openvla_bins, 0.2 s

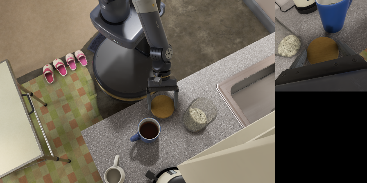R 104 60 993, 6 94 35, -100 6 1, 97. Camera 992, -2 -33 -94

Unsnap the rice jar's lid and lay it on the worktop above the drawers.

128 129 131 128 128 128 202
